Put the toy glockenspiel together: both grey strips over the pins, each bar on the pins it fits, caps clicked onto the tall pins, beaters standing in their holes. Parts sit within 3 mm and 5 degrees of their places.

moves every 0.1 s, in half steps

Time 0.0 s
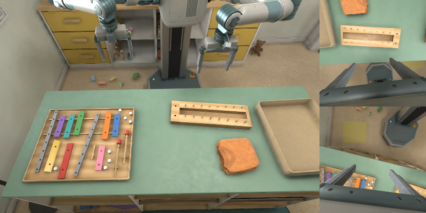C555 R440659434500600500599500512128e377606490 L558661414500600500401500489128e631604455

R501498502 L501498502
B503497504
B510490515
B520480530
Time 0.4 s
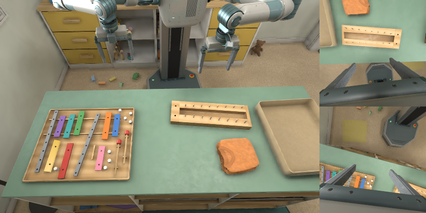C555 R442659430500600500599500514128e377606486 L560660413500600500401500486128e632604455

B531471544
B540463555
B545459563
B547457567
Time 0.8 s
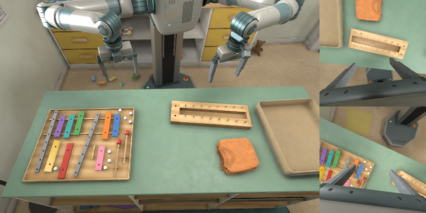C555 R451660398500600500595500530128e378606447 L570661400500600501405500470128e635604455

B546458566
B543460562
B537466554
B530473543
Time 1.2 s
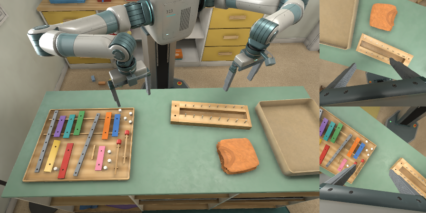C555 R465660371500600500590500544128e388605402 L583661392500600501410500456128e639604456

B520482529
B509491513
hold
hold
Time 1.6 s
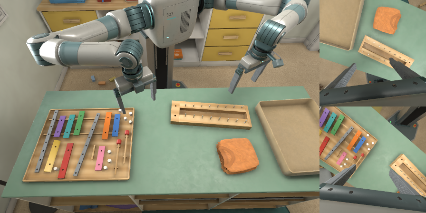C555 R471659363500600500587500549128e392605389 L588660390500600500413500451128e640604456

hold
hold
hold
hold
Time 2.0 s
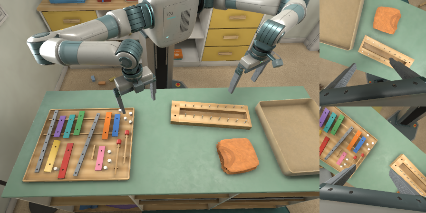C555 R471659362500600500587500549128e392606390 L588661389500600501413500451128e640604456

hold
hold
hold
hold
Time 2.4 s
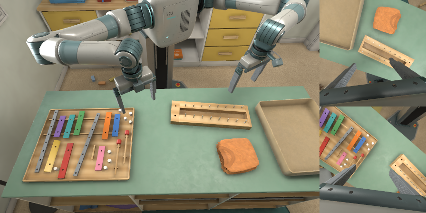C555 R471659363500600500587500549128e392606390 L587660390500600500413500451128e640604456

hold
R493500502500508500500 L509498519500498500500
R483504501500516500500 L519498537
R468508501500528500500 L536498564500494500500
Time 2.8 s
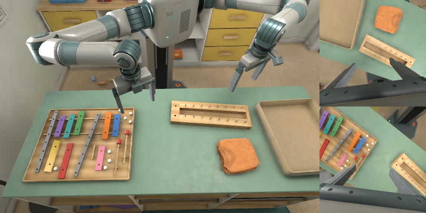C555 R469660362500600500590500544128e391606390 L589661393500600500413500450128e641604457

R456510500498536499500 L547498584500492500500
R449514498498542499500 L556498601500490500500
R445514497498546499500 L561498609500490500500
R445516497499548502500 L561498613500490500500
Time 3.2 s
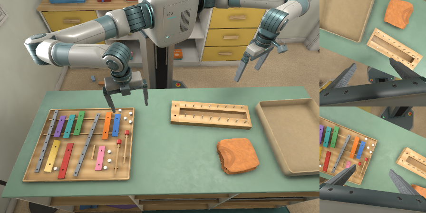C555 R462662362501600500597499524128e385611395 L597661407500600500416500446128e652605471

R445516497499548502460 L563498614500490500500e559502606
R445516497499548502460 L563498614502490501500
R443516496500548500460 L563498614502490501500
R443516496500548500460 L563498614502488501500
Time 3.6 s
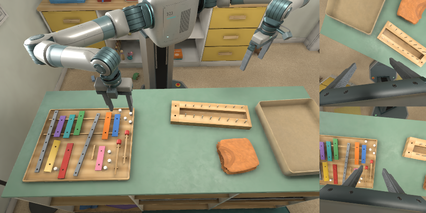C555 R451666361500600500600500492060e379615400 L609660428500600499420500440128e662606490

R445516497500548500460 L563500614502488501500
R445514497498548501482 L563500614502488501500
R445514497498548501500 L563500614502490501500e526512628
R445514497498548501500 L561498609500490500500
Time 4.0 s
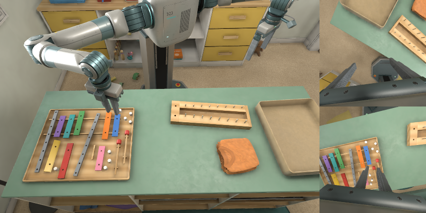C555 R441669360500600499593500463030e373620406 L620661447500600500424500435128e669609512

R443516496499548502500 L555498601500490500500
R443516496499548502500 L544498581
R443516496500548500500 L533498559502494499500
R443516496500548500500 L519500535
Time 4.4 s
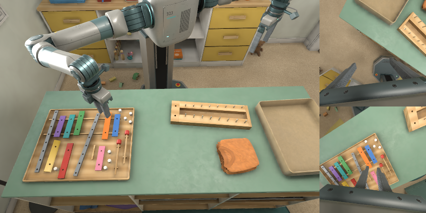C555 R433671359499600499581500441030e369624412 L627660460500600499427499432128e670612531

R443518496500548500500
R443518496499548502500 L500500506500500500500
R443516496499548502500
R443516496499548502500e486522527 L499498502
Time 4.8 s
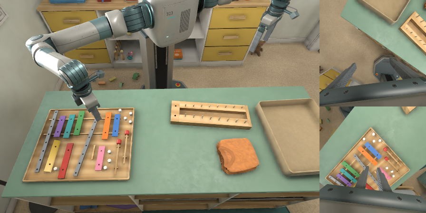C555 R422675358499600500558500419030e366627418 L628661461500600500427500431128e670612533

R443514496499548502500e488526526
R443516496498548501500
R445514497498548501500
R445516497499548502500
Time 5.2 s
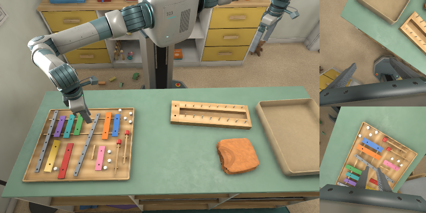C555 R412678357498600499532500405030e364632422 L628660461500600500427500432128e670612533

R445516497500548500500
R445516497500548500500
R443516496499548502500
R442516498499548502500
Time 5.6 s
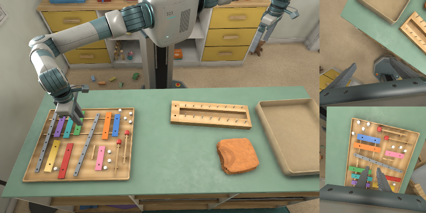C555 R402681356498600500504500400030e362634427 L628660461500600500427500432128e670612533

R443516496499548502500
R443516496499548502500
R445516497499548502500e496516513
R444514499499548502500
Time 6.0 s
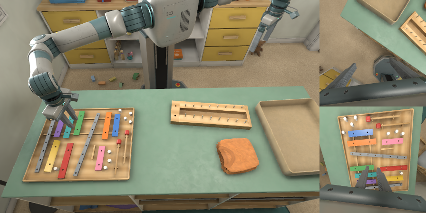C555 R393684355498600501475501403030e361636430 L628660461500600500427500432128e670612533

R445514497499548502500
R443516496499548502500
R445516497500546500500
R445516497500548500500
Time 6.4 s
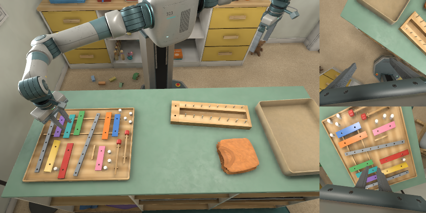C555 R383688354498600502449501414030e360637432 L628660461500600500427500432128e670612533

R444514499499548502500
R442514498499548502500e498506506
R442516498499548502500e498508506
R445516497499548502500e499506502
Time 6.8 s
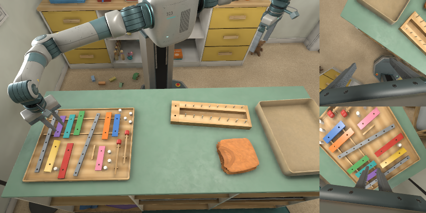C555 R373691354498600503426501432030e359638434 L628660461500600500427500432128e670612533

R445516497499548502500e500504500
R445514497499548502500e500502500
R445514497499548502500e501500498
R445516497499548502500e501500496
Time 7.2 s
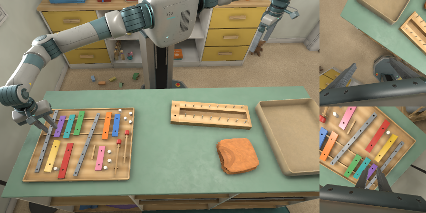C555 R363694353499600504410501456030e359639434 L628660461500600500427500432128e670612533

R449514498499544502500e502498494
R463510498500532500500e502502499
Re501498496
hold
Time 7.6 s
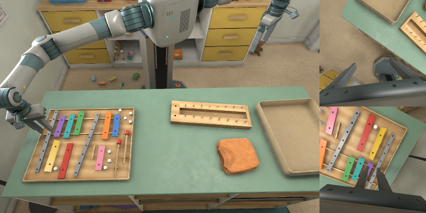C555 R357696352500600504404501473030e360639434 L628660461500600500427500432128e670612533

hold
hold
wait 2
R501496504 L501498504
R500494506
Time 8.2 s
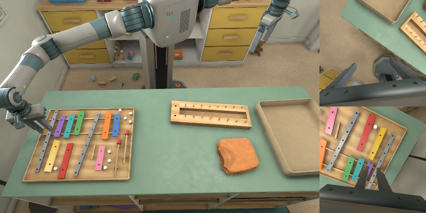C555 R357696352499600504404501473030e359639434 L628660461500600500427500432128e670612533

hold
hold
hold
hold
R482504499498516501500
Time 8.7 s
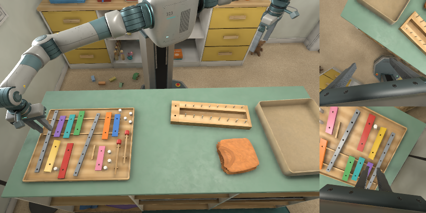C555 R357695352499600504404501473030e359639434 L628660462500600500427500432128e670612533

R464512496498532501500
R451534496499540502500
R455552498500538500500e504506493 L499500502
R469560499500526500500
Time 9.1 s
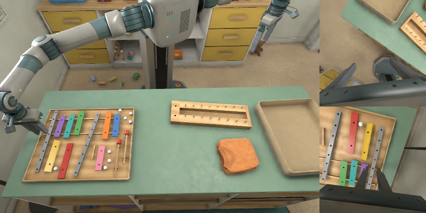C555 R350702351500600504400500494030e360639433 L628660461500600500427500432128e670612533

R484556499
R496536501499506502500
hold
R501502502
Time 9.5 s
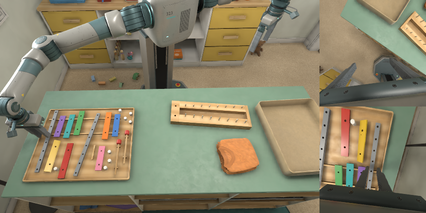C555 R349708351500600504400500499030e360640433 L628660461500600500427500432128e670612533

hold
hold
R501512498
R502526494498498499500
R502536494
